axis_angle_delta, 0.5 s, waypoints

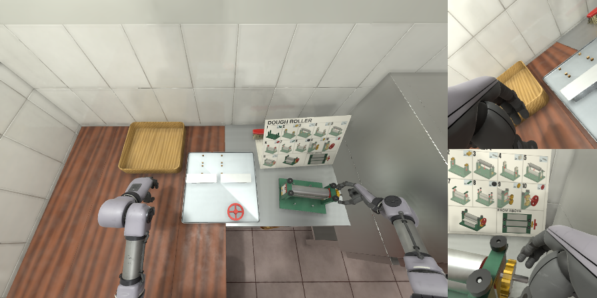R 405 -551 106, 5 49 -87, 97 -24 -8, 54, tips 15 12 125, 24 82 126, 5 81 126, -11 40 66, -27 37 60. L 390 291 218, 0 0 -100, -100 0 0, 33, tips 15 -23 124, 23 -71 126, 5 -71 126, -11 -40 66, -27 -37 59. Base. Head 0 63. Camera 223 0 939, 45 0 -89, 0 -100 0

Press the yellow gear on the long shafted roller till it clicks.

right position: -0.1 -0.8 0.0; gripper: 5.4; thumb: 0.0 0.0 0.0; index: 0.0 0.0 0.0; middle: 0.0 0.0 0.0; ring: 0.0 0.0 0.0; little: 0.0 0.0 0.0
left position: 0.0 0.0 0.0; gripper: 3.3; thumb: 0.0 0.0 0.0; index: 0.0 -0.1 0.0; middle: 0.0 0.0 -0.1; ring: 0.0 -0.1 -0.1; little: 0.0 0.0 0.0
base: 0.0 0.0 0.0
